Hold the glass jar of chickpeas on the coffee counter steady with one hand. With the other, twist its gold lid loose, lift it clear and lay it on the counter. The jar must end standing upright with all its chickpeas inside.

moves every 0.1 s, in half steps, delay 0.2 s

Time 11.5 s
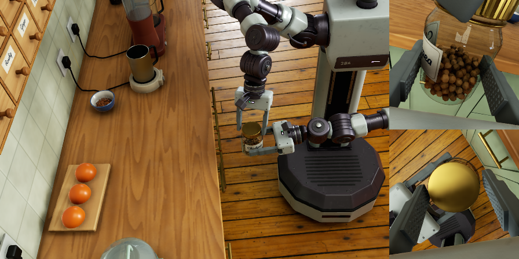C549 R511753461491596473405500532071e501669539 L506768461401510493493500600070e640754472

R505498507532500489500e533498433 L502496504
R505498507523500493500
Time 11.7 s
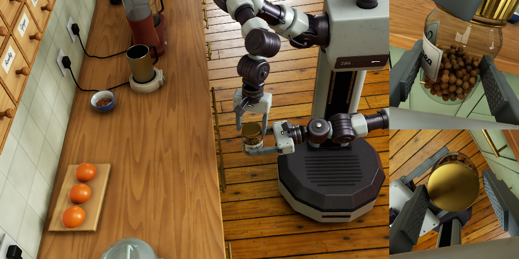C549 R511753461495599486405500532071e504668533 L506768461401510493493500600070e640754472

R504498505512500497500
hold
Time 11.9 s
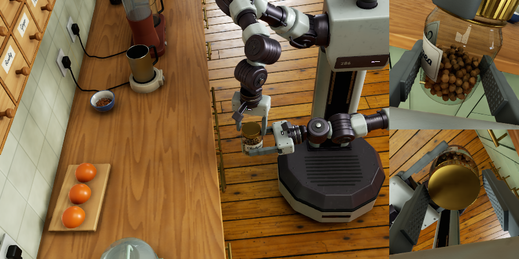C549 R511753462499600497405500532071e507668527 L506768461401510493493500600070e640754472

hold
R502498504500500500460
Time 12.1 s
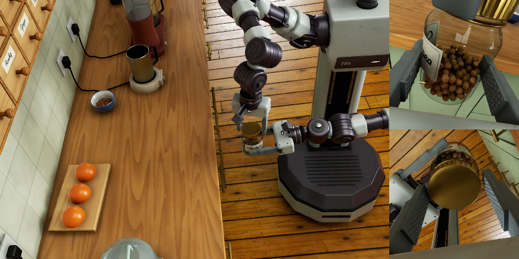C549 R511753462500600500405500532071e509667524 L506768462401510493493500600070e640754472

R503498503500500500460
R503498501500500500460
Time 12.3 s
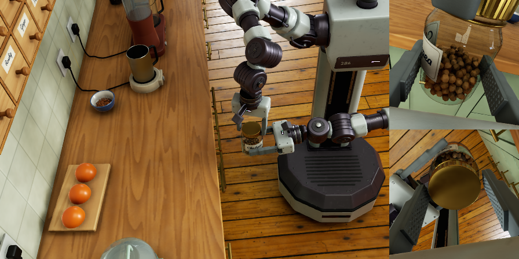C549 R511753462500600500405499532071e509667524 L506768462401510493493500600070e640754472

R503498501498500501460
R503498503498500501490
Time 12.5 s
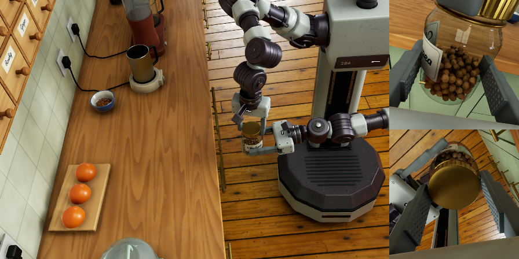C549 R511753462500600501405499532061e509667523 L506768462401510493493500600070e640754472

R503498503500500500490
R503498503500500500490
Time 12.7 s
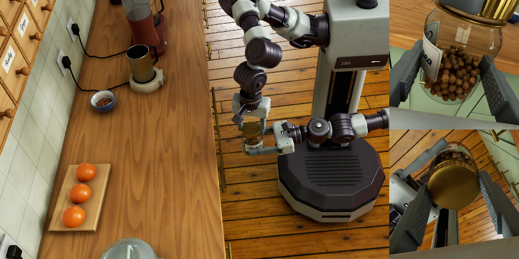C549 R511753462500600500405500532060e509667523 L506768461401510493493500600070e640754472

hold
hold
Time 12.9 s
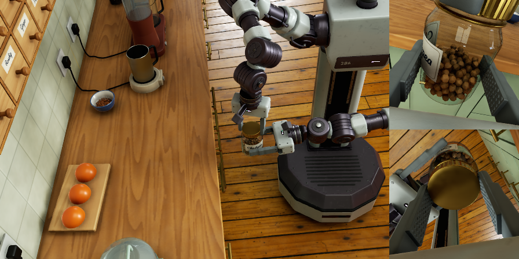C549 R511753462500600501405499532060e509667524 L506768462401510493493500600070e640754472

hold
hold
